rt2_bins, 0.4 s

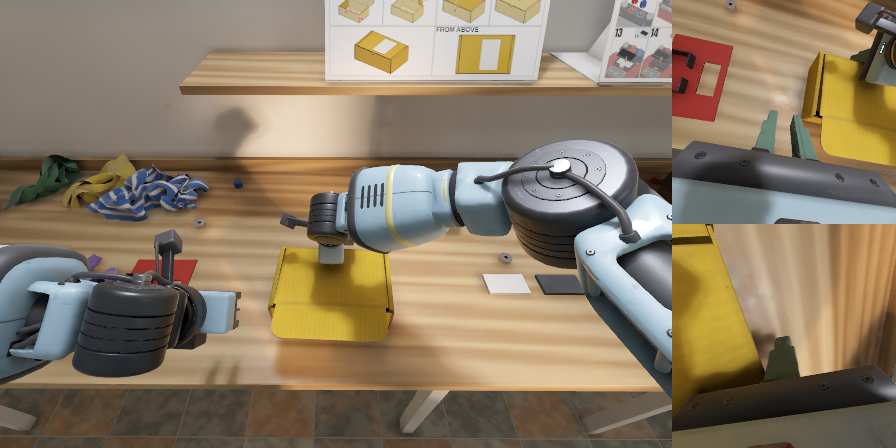R 614 6 42, 47 -2 -88, 88 -2 47, 0. L 413 183 141, 58 -3 -81, -5 -100 0, 20. Base. Head 0 46. Camera 165 0 571, 70 0 -71, 0 -100 0

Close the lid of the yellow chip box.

0 128 128 128 128 128 128 255 118 99 133 130 171 129 209 128 128 128 128 128
